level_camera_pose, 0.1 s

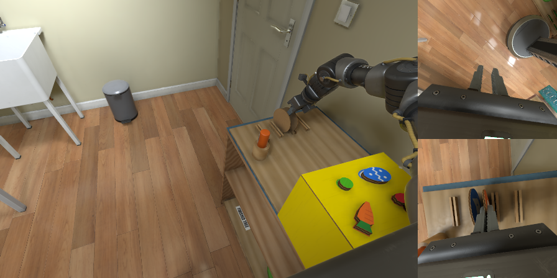R 353 566 688, -18 91 37, 90 0 44, 3. L -467 323 174, 0 100 0, 73 0 -68, 20. Base. Head -18 47. Camera 673, 0 73 68, 100 0 0
R588641422482591537590500544003 L383581293500600500573500432020 B500500500 E500500

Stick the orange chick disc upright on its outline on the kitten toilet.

R588633422482591537590500544000
